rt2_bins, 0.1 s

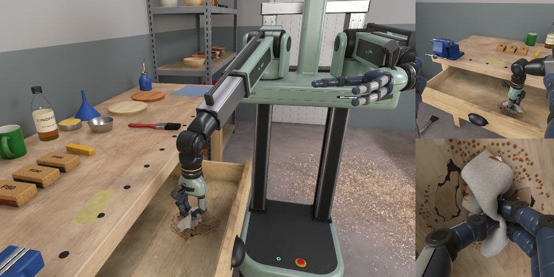R 570 -328 740, 1 0 -100, -34 -94 -1, 0, tips 0 6 141, 12 16 144, -12 15 145. L 577 13 1147, 40 -91 -11, -91 -40 -5, 126, tips 0 75 145, 12 -74 147, -12 -74 147. Camera 1222 -106 1292, -89 -24 -39, -25 97 -2

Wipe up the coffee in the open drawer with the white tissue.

0 128 128 128 128 128 128 255 128 128 128 128 128 128 128 128 128 128 128 128 128 128 128 0 128 128 128 128 128 128 128 128 128
